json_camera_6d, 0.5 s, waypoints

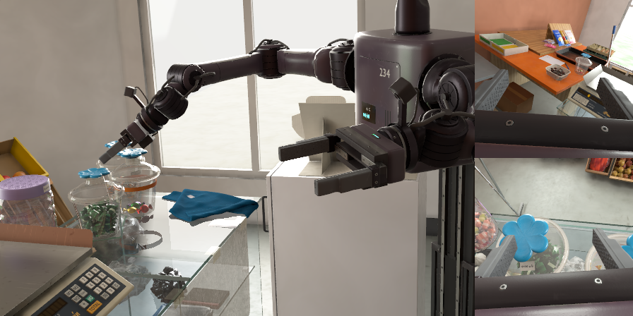R -323 -14 1776, -76 59 25, 11 -27 96, 94. L 90 14 926, -94 20 -27, -33 -35 88, 110. Base. Camera 638, -6 -96 -26
{"right": {"position": [-0.323, -0.014, 1.776], "rotation": [-0.635, -0.760, -0.139, 0.110, -0.268, 0.957], "gripper": 0.094}, "left": {"position": [0.090, 0.014, 0.926], "rotation": [-0.083, -0.913, -0.400, -0.326, -0.355, 0.876], "gripper": 0.110}, "base": [0.000, 0.000, 0.000]}

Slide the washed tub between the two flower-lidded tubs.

{"right": {"position": [-0.260, -0.063, 1.881], "rotation": [-0.650, -0.731, -0.208, -0.014, -0.262, 0.965], "gripper": 0.094}, "left": {"position": [0.089, 0.014, 0.927], "rotation": [-0.085, -0.912, -0.401, -0.327, -0.355, 0.876], "gripper": 0.110}, "base": [0.000, 0.000, 0.001]}
